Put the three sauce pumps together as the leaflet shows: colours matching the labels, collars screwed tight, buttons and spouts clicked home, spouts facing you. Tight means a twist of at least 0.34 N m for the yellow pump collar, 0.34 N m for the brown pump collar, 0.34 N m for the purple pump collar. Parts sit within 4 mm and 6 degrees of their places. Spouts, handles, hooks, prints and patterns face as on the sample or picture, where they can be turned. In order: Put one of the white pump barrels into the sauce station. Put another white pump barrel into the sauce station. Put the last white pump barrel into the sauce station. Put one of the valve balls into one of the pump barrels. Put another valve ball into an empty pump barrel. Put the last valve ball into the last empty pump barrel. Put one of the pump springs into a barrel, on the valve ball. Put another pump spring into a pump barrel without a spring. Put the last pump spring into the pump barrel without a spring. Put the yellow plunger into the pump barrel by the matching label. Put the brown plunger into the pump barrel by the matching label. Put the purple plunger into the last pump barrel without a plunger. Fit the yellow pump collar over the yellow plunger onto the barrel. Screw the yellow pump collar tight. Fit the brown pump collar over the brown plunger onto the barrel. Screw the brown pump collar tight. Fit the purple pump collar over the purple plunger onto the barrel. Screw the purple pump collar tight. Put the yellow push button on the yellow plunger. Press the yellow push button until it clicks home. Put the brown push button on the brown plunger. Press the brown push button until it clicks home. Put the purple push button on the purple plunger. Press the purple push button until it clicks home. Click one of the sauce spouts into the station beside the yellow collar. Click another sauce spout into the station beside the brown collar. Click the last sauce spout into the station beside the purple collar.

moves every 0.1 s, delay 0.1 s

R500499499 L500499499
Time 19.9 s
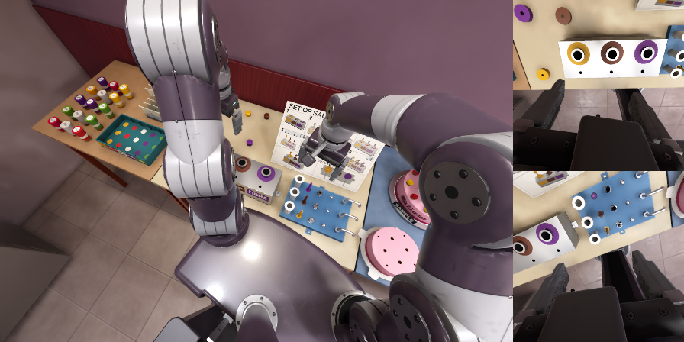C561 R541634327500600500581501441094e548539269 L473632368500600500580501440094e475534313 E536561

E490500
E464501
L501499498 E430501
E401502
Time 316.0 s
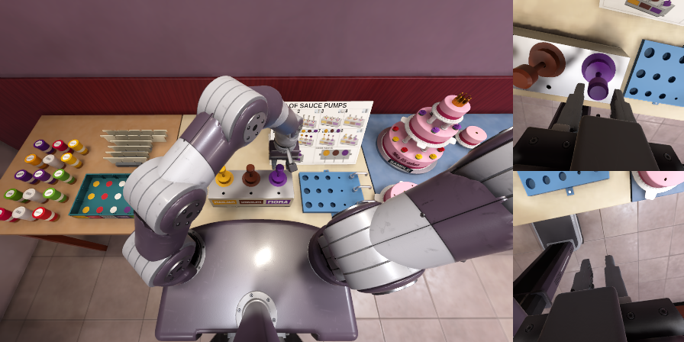C561 R600644285501600500600499499021e554536269 L520667346500600500600500499040e488561311 E500562

L499511500
L499514499
L499512499
L499506499
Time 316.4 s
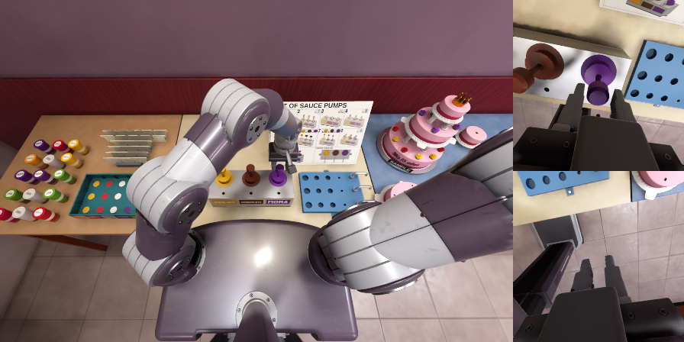C561 R600644285501600500600499499021e554536269 L520672346500600499600500499040e489564312 E500562

hold
hold
L499500499500500500481
hold
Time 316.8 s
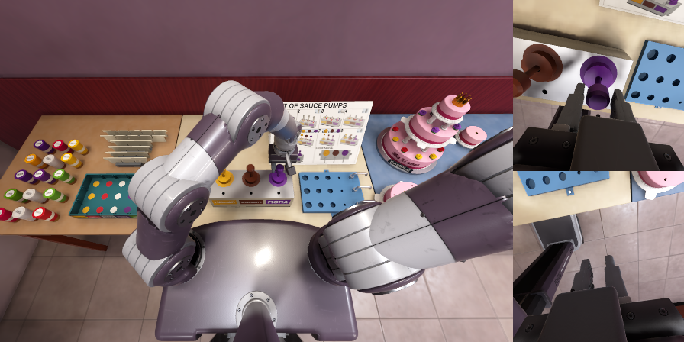C561 R600644285501600500600499499021e554536269 L520673346500600500600500499039e489564312 E500562

hold
hold
L499497500
L499492500
L499490499
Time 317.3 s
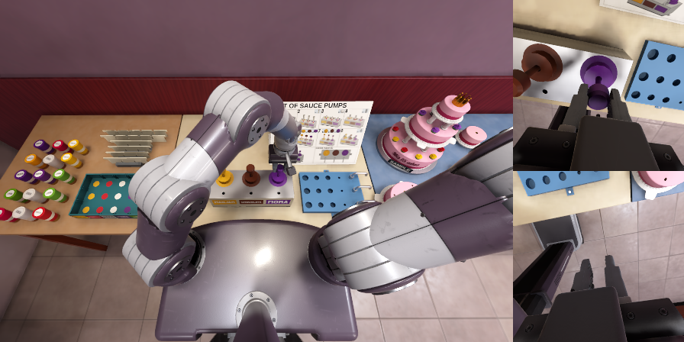C561 R600644285501600500600499499021e555536269 L520672346500600500600500499031e489564312 E500562

hold
L499497499
hold
L499499500
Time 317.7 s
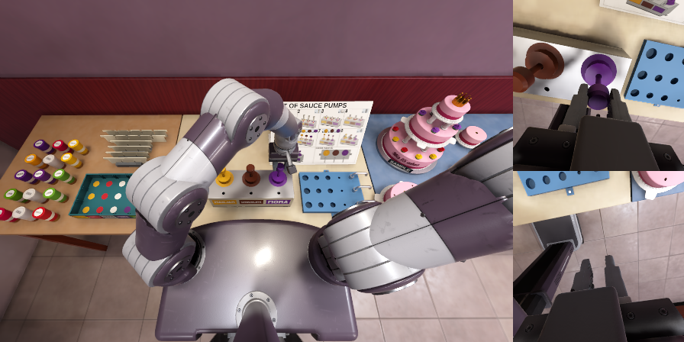C561 R600644285501600500600499499021e554536269 L520670346500600500600500499031e489563311 E500562

L499498500
L499495500
L499494499
hold
hold
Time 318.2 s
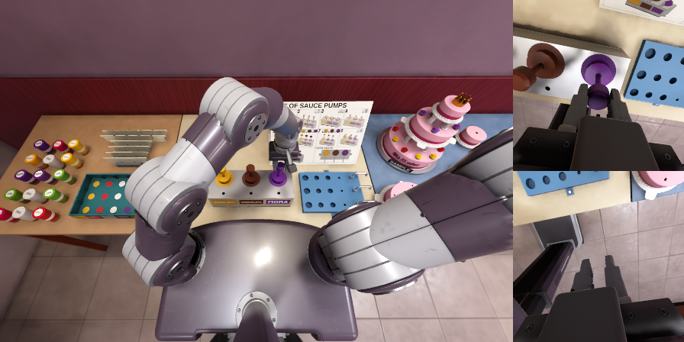C561 R600644285501600500600499499021e555536269 L520669346500600500600500499031e488562311 E500562

hold
L499502500
L499504499
L499506499
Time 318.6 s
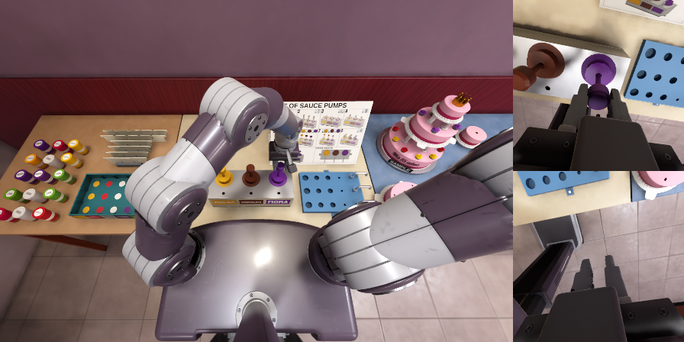C561 R600644285501600500600499499021e555536269 L520670346500600499600500499031e488562311 E500562

L499506499
hold
hold
hold
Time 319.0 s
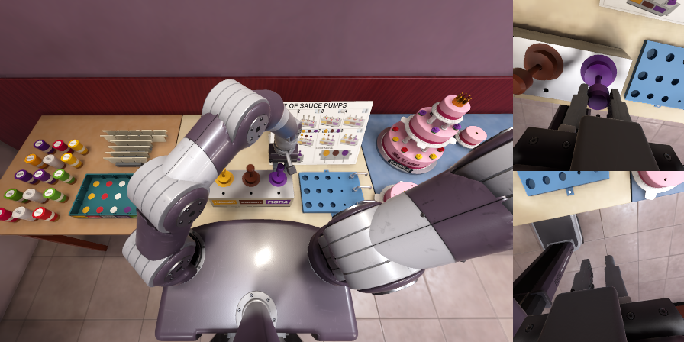C561 R600644285501600500600499499021e554536269 L520672346500600500600500499031e489563312 E500562

L499503499
L499506499500500500510
L499505500501500500509
L499501500
L499493499
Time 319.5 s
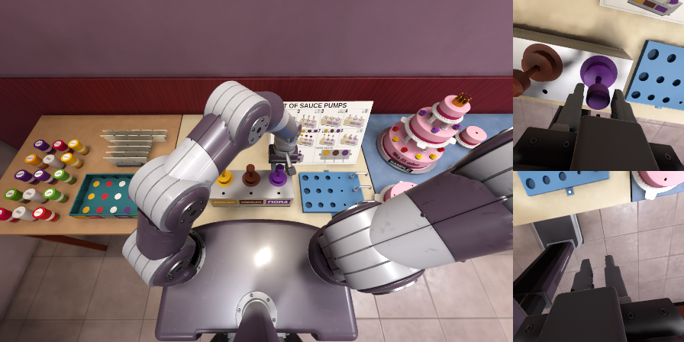C561 R600644285501600500600499499021e554536269 L520673346500600500600500499040e489564312 E500562

L499486499
L499483499
L499485499
L499491499
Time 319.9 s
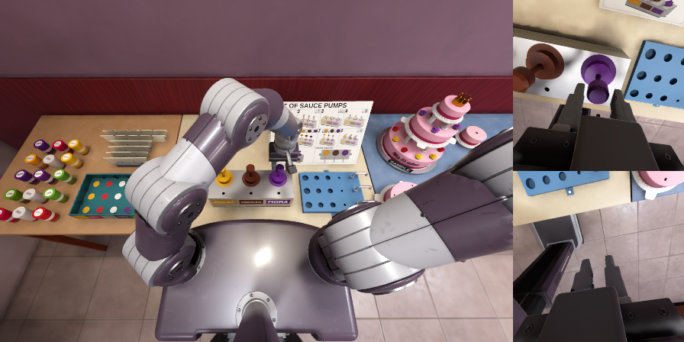C561 R600644285501600500600499499021e555536269 L520668346500600500600500499040e488561310 E500562

hold
hold
L499500500499500500460
hold
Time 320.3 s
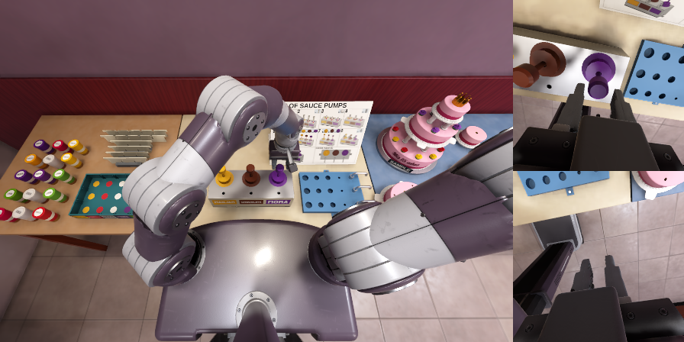C561 R600644285501600500600499499021e555536269 L520667346500600500600500499037e488561310 E500562

hold
L499499499
hold
L499503499
L499507500
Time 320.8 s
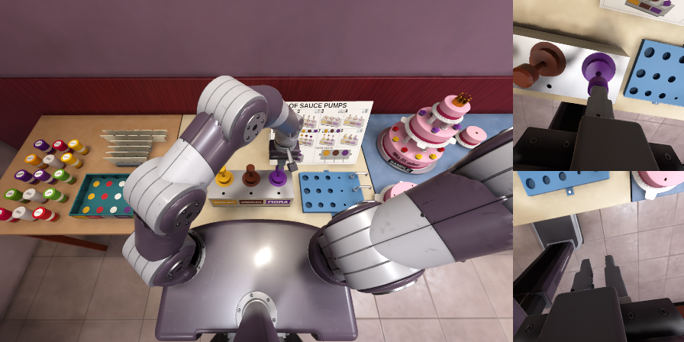C561 R600644285501600500600499499021e555536269 L520667346500600500600500499000e488561310 E500562

L499508500
L499508499
L499511499
L498513499
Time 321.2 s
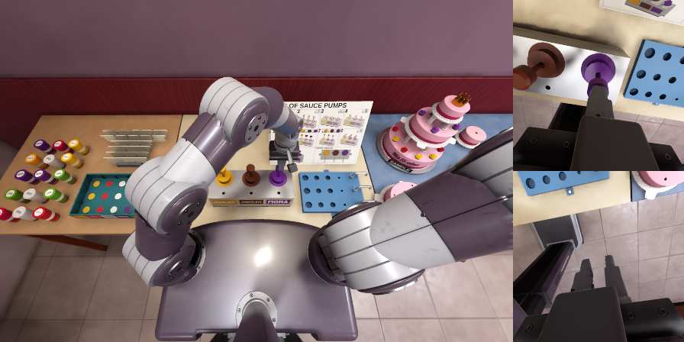C561 R601644285501600500600499499021e555536270 L521669347500600500600500499000e489562312 E500562

L498514500
hold
hold
L498509500
L498504500
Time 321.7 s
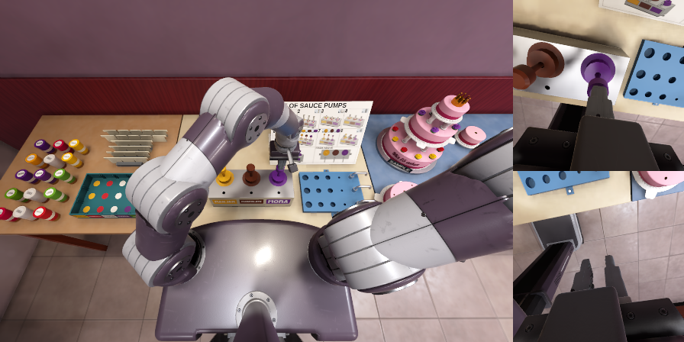C561 R601644285501600501600499499021e555536270 L521669347500600500600500499000e489562312 E500562

L498500500
L498496500500500500540
hold
L499497499
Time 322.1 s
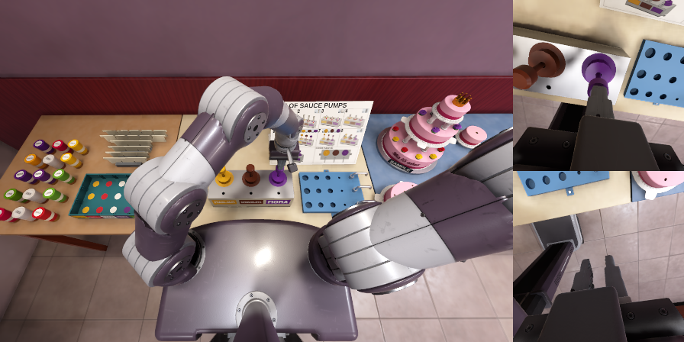C561 R600644285501600500600499499021e554536268 L520668346500600500600500499028e488561310 E500562

hold
L499500499
L499506500
L499511500
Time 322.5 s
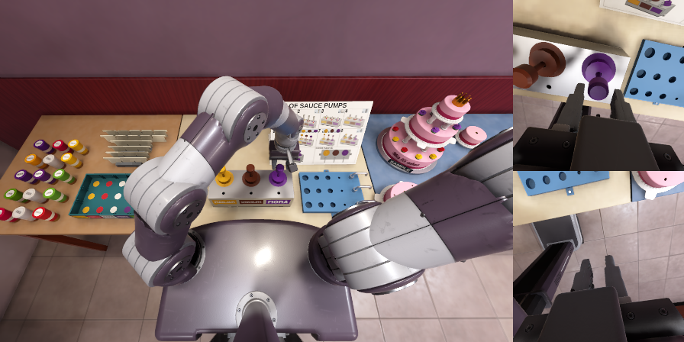C561 R600644285501600500600499499021e554536269 L520669346500600500600500499040e488562311 E500562

L499513499
L499511499
L499506499
L499502499
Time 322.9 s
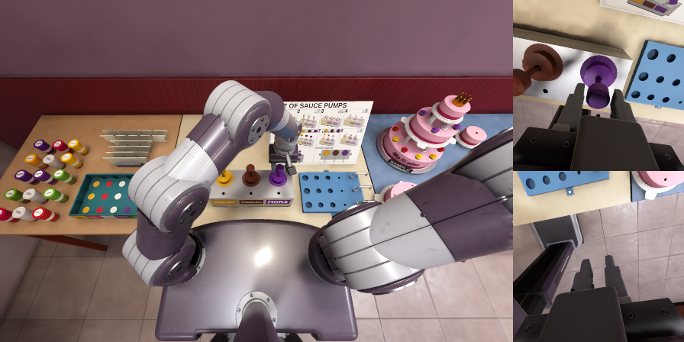C561 R600644285501600500600499499021e554536269 L520673346500600500600500499040e489564312 E500562

hold
L499500500500500499481
hold
L499499499
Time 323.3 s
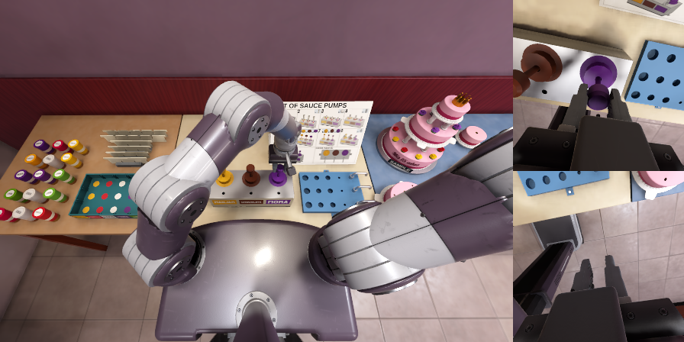C561 R600644285501600500600499499021e555536269 L520673346500600499600500499031e489564312 E500562

hold
L499498499
L499494500
L499490500
L499492499
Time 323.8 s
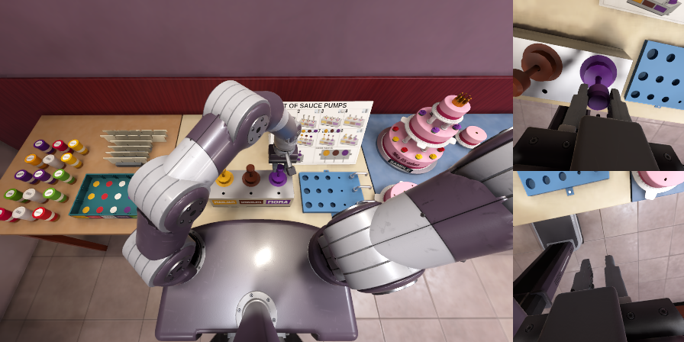C561 R600644285501600500600499499021e554536269 L520672346500600500600500499031e489563312 E500562

L499496499
hold
hold
L499500499
L499503499
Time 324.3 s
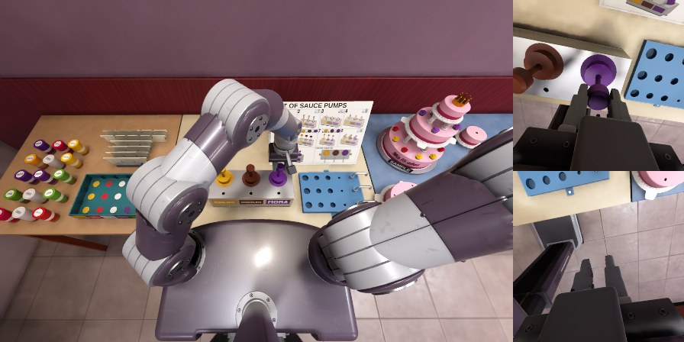C561 R600644285501600500600499499021e554536269 L520671346500600499600500499031e489563311 E500562

L499506499
L499506500500500500514
L499504500
hold
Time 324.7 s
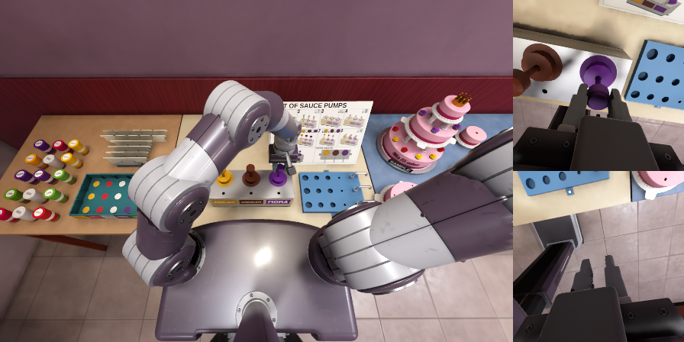C561 R600644285501600500600499499021e554536269 L521673346500600499600500499045e489565312 E500562

hold
R499500500500499500505 L498497499
R500507505500493500500 L497486498
R501515512500486500500e520502510 L494474498e496493496
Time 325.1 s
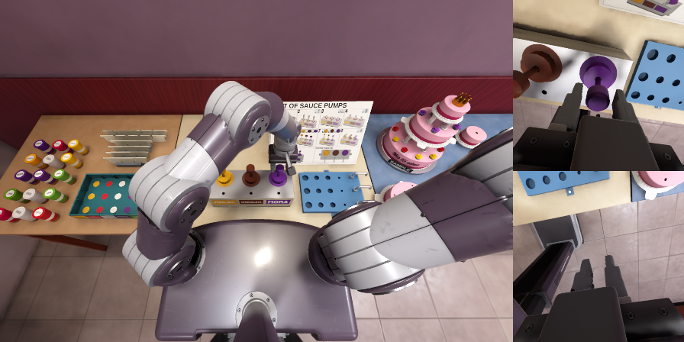C561 R601645285501600500600499501026e556537269 L520673346500600499600500499045e489563312 E500562

R502520515500482500500e515502508 L481467494e483474487
R503521516500481500500 L467467490
R502521517500481500500 L454473486
R502521517501480499500 L449479485
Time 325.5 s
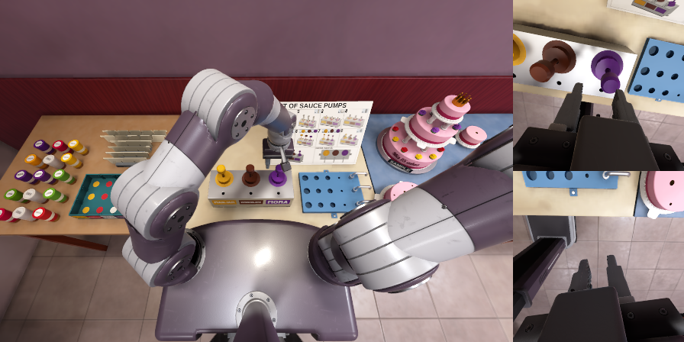C561 R602653292500600500597500526026e564541275 L511660344501600500600499499045e478551305 E500562

R502521517501480499500 L446486484500500501500
R503521517501480500500 L446489485
R504522517500480500500 L446491484
R504522517500480499500 L446492484
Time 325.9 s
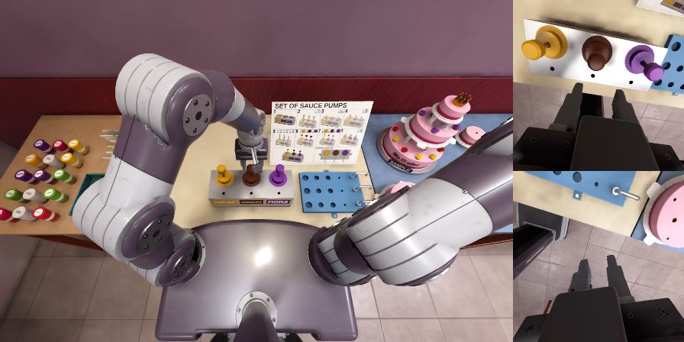C561 R604663299500600500585500553026e573547282 L489654338501600500600499499045e465543298 E500562

R503521517501480499500 L446493482
R502520517501480500500 L446493481
R502520516501481500500 L446492479
R503520515501481500500e506510509 L447492478e479488481
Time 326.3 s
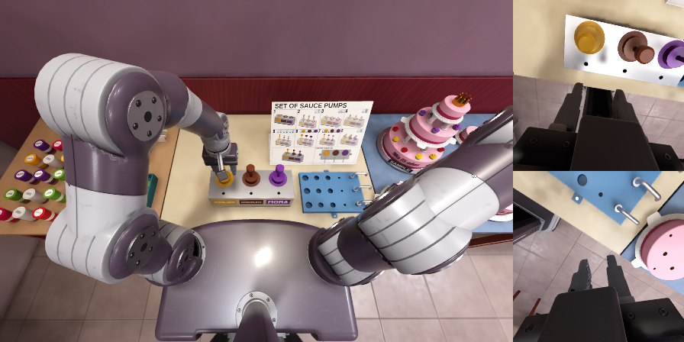C561 R605672307500600500566500575026e579554289 L467651331501600500600499499045e454538289 E500562

R503519514500480499500e502511505 L448493476e482486484
R503518514500480499500 L449493475e484488482
R502517514500480500500 L450493473
R502516512500481500500 L451493472
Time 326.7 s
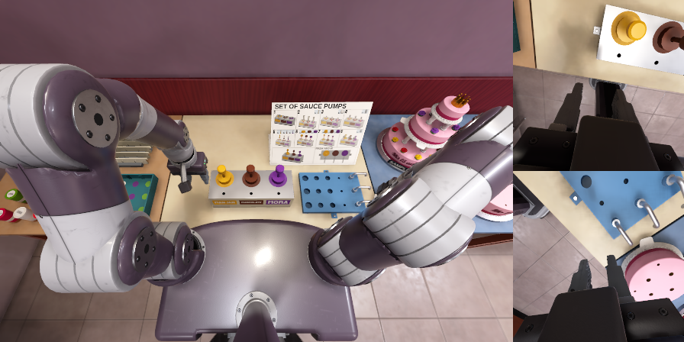C561 R607681313501600500543500590026e582562295 L446649322501600500600499499045e447535281 E500562

R502514511501481500500 L451492470
R502514511501481500500 L452492469
R502517513501483499500 L453493467
R503521514500486499500 L454493467
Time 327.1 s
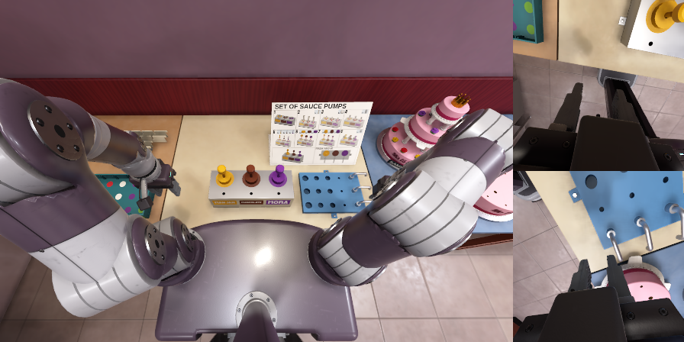C561 R608688318500600500516500599026e585569300 L426646310501600501600499499045e445533273 E500562

R503522513500489500500 L454493467
R502521512500492500500 L453494466499500501500
R501513507 L453496466
R500503502501499499500e513497513 L455497468e490502501
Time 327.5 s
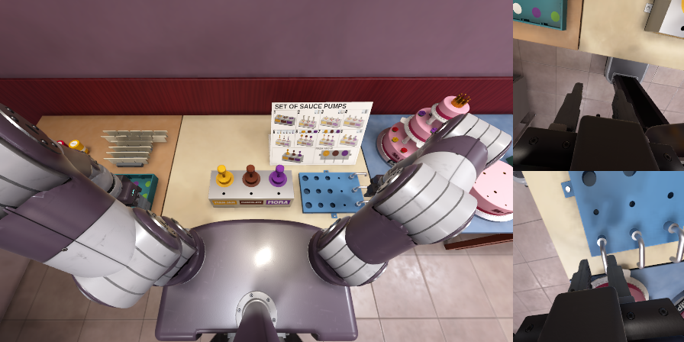C561 R609697323500600499501501600026e588576304 L407644296501600501600499499045e441533271 E500562

L464500473
L475504481
R500500499 L486503490
L494501496
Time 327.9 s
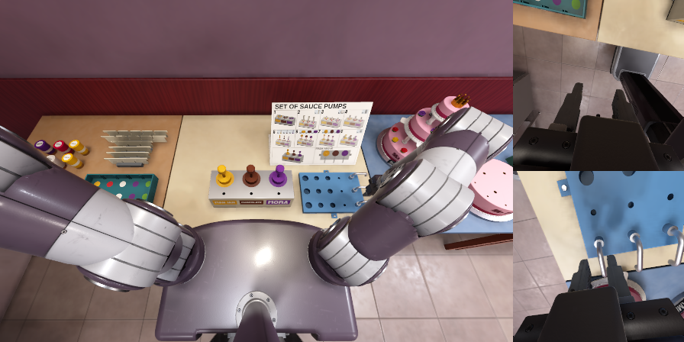C561 R609697324501600500501500600026e591575307 L394644287501600500600499499045e435535271 E500562

hold
hold
hold
hold
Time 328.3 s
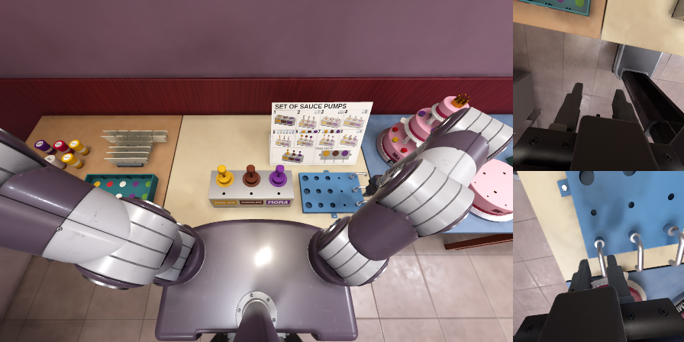C561 R609698323501600500501500600026e591575307 L393644287500600500600500499045e435535271 E500562

R498509502 Le506506498
R497518503
R497524503
R499523502
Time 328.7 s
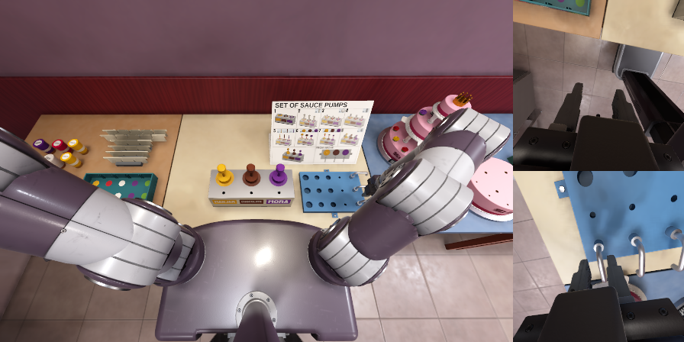C561 R609700324501600500501500600026e592578309 L393642287500600500600500499045e437534271 E500562

R499520500
R499513500
R500506500
hold
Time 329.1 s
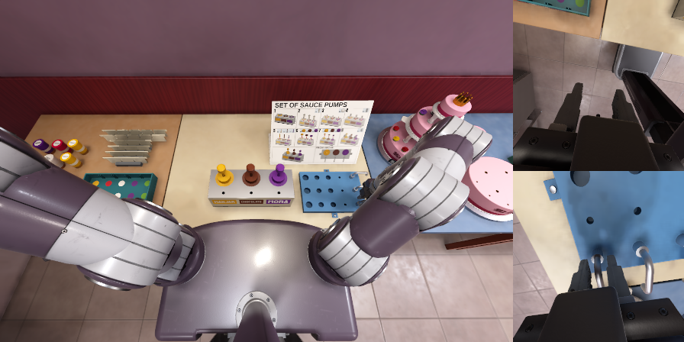C561 R608708325501600500501500600026e593584310 L393642287500600499600500499045e437534271 E500562

R500499499
hold
R499499499500500500474
hold
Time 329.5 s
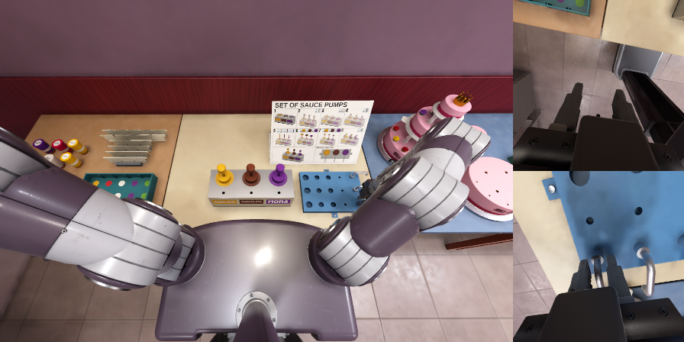C561 R609708325501600500501500600011e593584310 L393642287500600499600500499045e437534271 E500562

R500499500
hold
R500497500
R500488500
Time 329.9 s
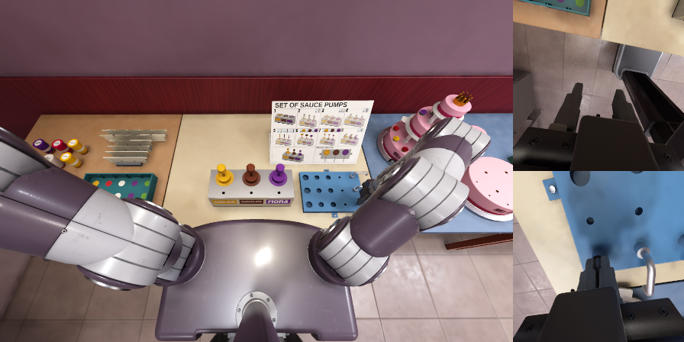C561 R609708325501600500501500600009e593584310 L393642287500600499600500499045e437534271 E500562

R499477500
R498466500500504500500 L499500499
R494459499500508501500
R484457500500512501500
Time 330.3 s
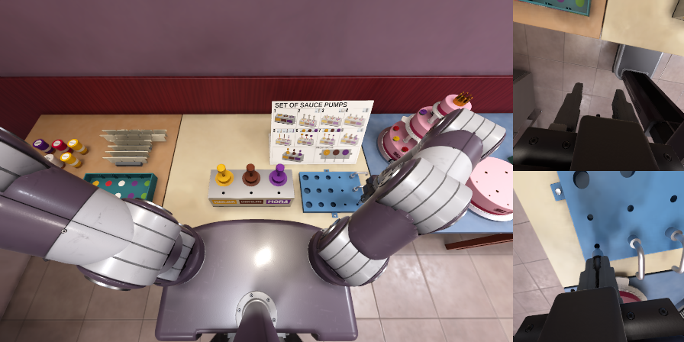C561 R608695325501600501507499600009e589573307 L393642287500600499600500499045e437534271 E500562

R473459500499515501500
R463466500499517501500
R457476500499518501500
R452485500500518501500
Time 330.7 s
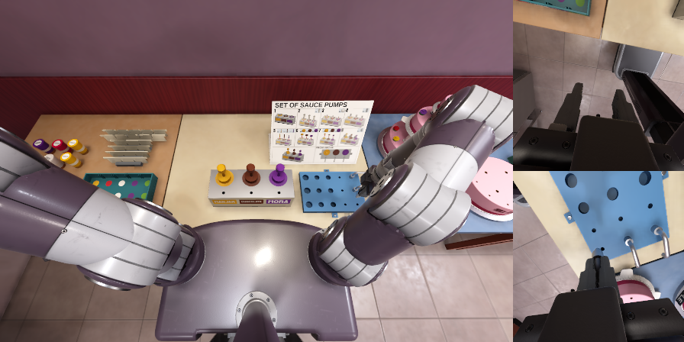C561 R594681325501600500529500596009e577559305 L393642287500600499600500499045e437534271 E500562

R448490500500518501500
R446494500500517501500
R445497499500516501500
R445499500500515501500
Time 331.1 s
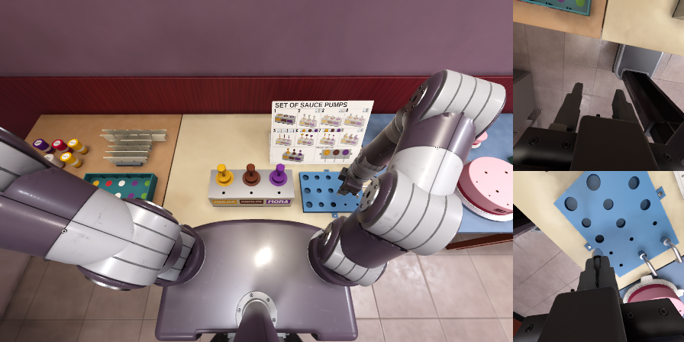C561 R572679326501600500552499586009e563555307 L393642287500600499600500499045e437534271 E500562

R444499500500515501500
R444499500500515501500
R444499500500515501500
R445499500500515501500
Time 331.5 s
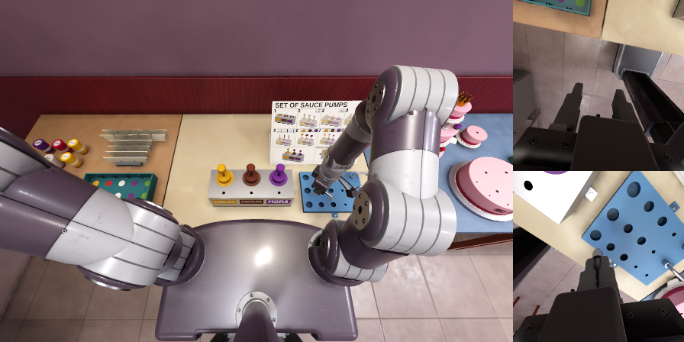C561 R549678326502600500569499572009e547553308 L393642287500600499600500499045e437534271 E500562

R445500500500515501500
R445500500500515501500
R445499500500515501500
R445499500500515502500
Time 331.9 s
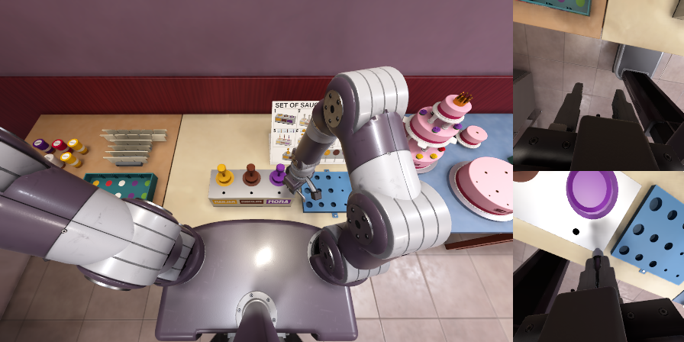C561 R526678327502600500583498556009e532554307 L393642287500600499600500499045e437534271 E500562

R445499500500515502500
R445499501500515501500
R445499501500515501500
R446500500500515501500
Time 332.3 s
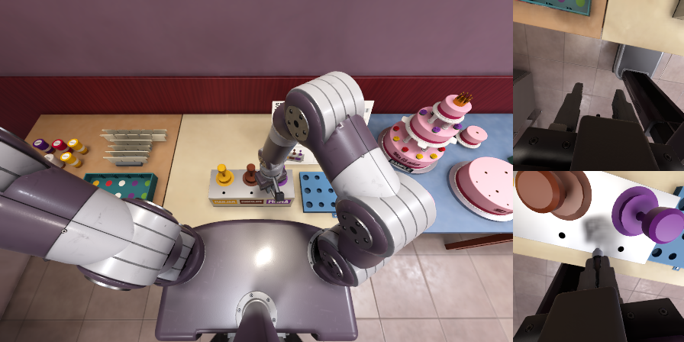C561 R503678328502600500593498537009e518556305 L393642287500600499600500499045e437534271 E500562

R446500500500515501500
R447500501500516501500
R448500501500518501500
R452501501500517502500
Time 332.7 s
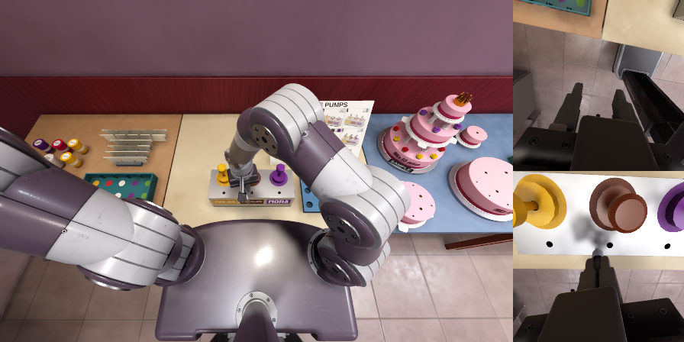C561 R481678328502600500599498514009e506560303 L393642287500600499600500499045e438534271 E500562

R457503500500514502500
R466505500500509501500
R475506500500505501500
R487505500
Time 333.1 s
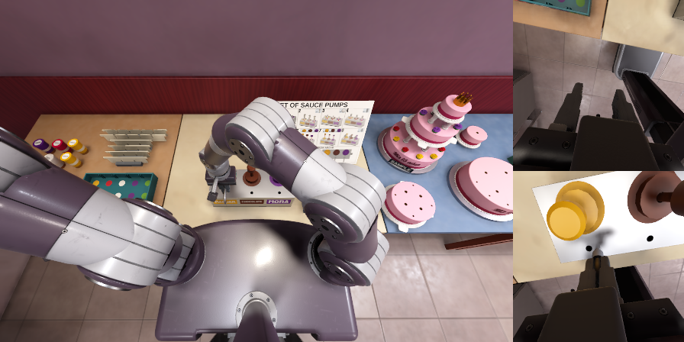C561 R466680328501600500600499500009e498566303 L394642287500600499600500499045e438534271 E500562

hold
hold
hold
hold
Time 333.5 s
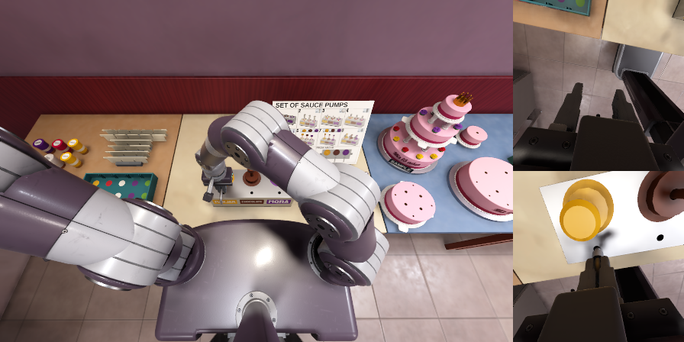C561 R465680329500600500600500500009e497567303 L394642287500600499600500499045e438534271 E500562

R499502499
R498504499
R499506499
R500506499
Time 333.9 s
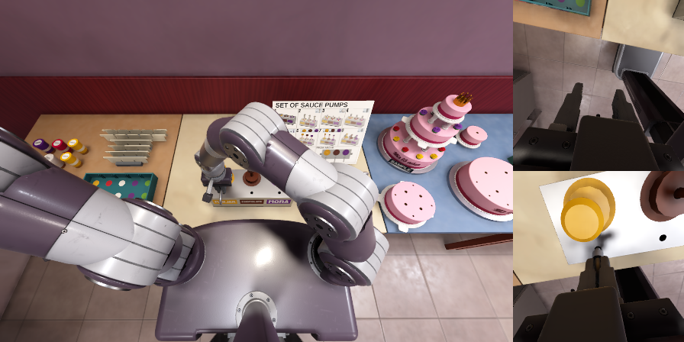C561 R464682328500600500600500500009e497568304 L394642287500600499600500499045e438534271 E500562

R501504499
hold
hold
R501504500
R501508500
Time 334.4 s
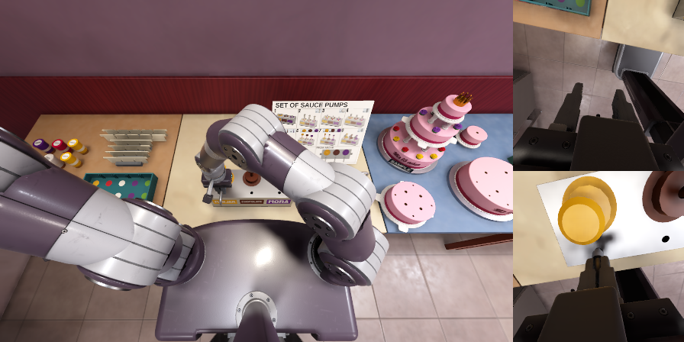C561 R464683328500600500600500500009e496569304 L394642287500600499600500499045e438534271 E500562

R501509499
R501508499
R501508499
R500509499
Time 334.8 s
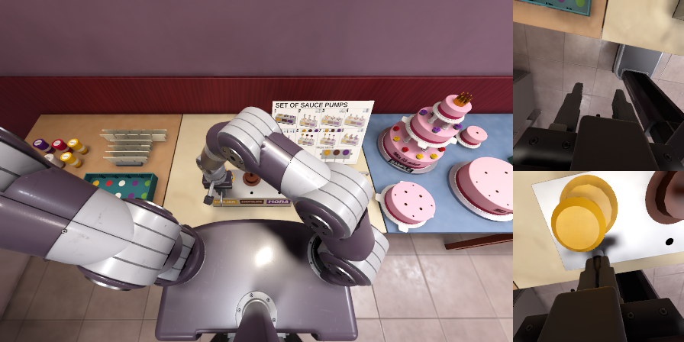C561 R464686329500600499600500500009e495571305 L393642287500600499600500499045e437534271 E500562

R500510498
hold
hold
R500504498
